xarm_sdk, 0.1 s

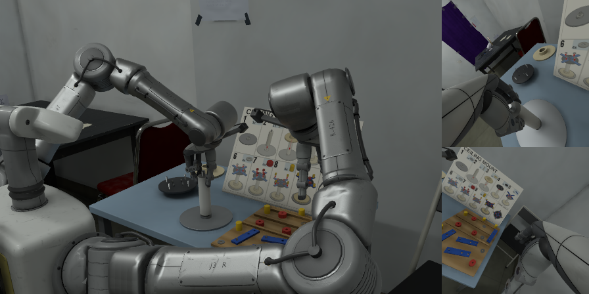R 500 -375 238, 0 0 -100, 100 0 0, 104, tips 9 -10 133, 25 112 135, 7 113 135, -11 113 131. L 560 33 125, 0 0 -100, -12 -99 0, 26, tips 15 -27 134, 26 -70 135, 7 -69 136, -11 -43 65. Base. Camera -252 -830 611, 68 66 -31, 68 -73 -5
right.set_servo_cartesian([500.3, -374.7, 237.7, -179.9, 0.0, 90.0])
right.set_gripper_position(850)
right.move_thumb(8.8, -10.0, 133.1)
right.move_index(24.9, 112.2, 134.9)
right.move_middle(6.5, 112.7, 135.3)
right.move_ring(-11.4, 113.1, 131.3)
left.set_servo_cartesian([559.7, 33.1, 125.3, -179.9, 0.1, -6.8])
left.set_gripper_position(213)
left.move_thumb(14.7, -26.8, 133.9)
left.move_index(25.7, -69.5, 135.1)
left.move_middle(6.7, -68.6, 135.6)
left.move_ring(-10.9, -43.5, 65.2)
base.move(0.0, 0.0, 0.0)

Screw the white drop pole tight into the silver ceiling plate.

right.set_servo_cartesian([500.3, -374.8, 237.6, -179.9, 0.0, 90.0])
left.set_servo_cartesian([560.0, 32.7, 124.5, -179.9, 0.2, -11.3])
left.set_gripper_position(87)
left.move_thumb(16.7, -53.8, 124.9)
left.move_index(23.7, -56.5, 131.1)
left.move_middle(5.8, -53.6, 129.5)
left.move_ring(-10.9, -44.5, 62.2)
base.move(0.1, -0.1, 0.0)
